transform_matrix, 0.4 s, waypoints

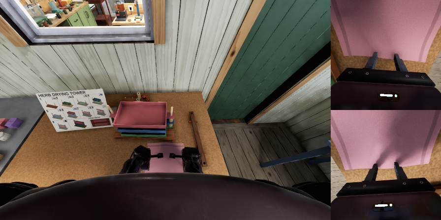R 259 -119 19, 0 0 -100, 100 -1 0, 48. L 259 116 20, 0 0 -100, -100 0 0, 48. Base. Head 0 54. Camera 124 7 787, 58 0 -81, 0 -100 0
right matrix: 0.006 1.000 0.004 0.259 1.000 -0.006 -0.002 -0.119 -0.002 0.004 -1.000 0.019; gripper: 0.048
left matrix: -0.001 -1.000 -0.003 0.259 -1.000 0.001 0.001 0.116 -0.001 0.003 -1.000 0.020; gripper: 0.048
base: 0.000 0.000 0.000
head: -0.001 0.951

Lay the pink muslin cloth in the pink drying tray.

right matrix: 0.006 1.000 0.005 0.259 1.000 -0.006 -0.002 -0.117 -0.002 0.005 -1.000 0.014
left matrix: -0.010 -1.000 0.006 0.260 -1.000 0.010 -0.001 0.116 0.001 -0.006 -1.000 0.015
